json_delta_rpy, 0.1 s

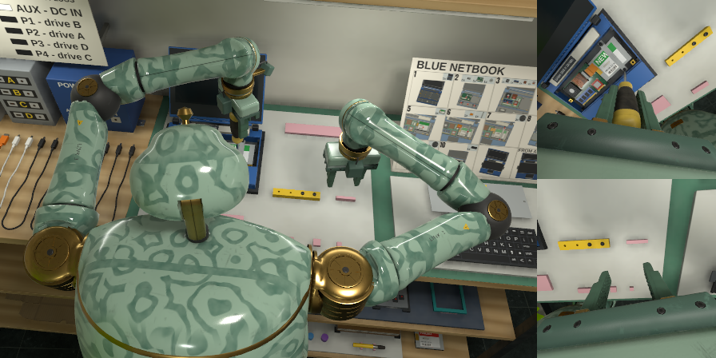R 419 -269 971, 6 2 -100, 17 -98 -1, 52. L 514 -16 1015, 1 0 -100, -83 -56 -1, 29. Base. Camera -246 -124 1842, 60 3 -80, 8 -100 3

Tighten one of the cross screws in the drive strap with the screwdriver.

{"left": {"position": {"x": -0.2, "y": 1.6, "z": 0.0}, "rotation": {"roll": -0.1, "pitch": -0.1, "yaw": -11.8}, "grip": 0.00}}
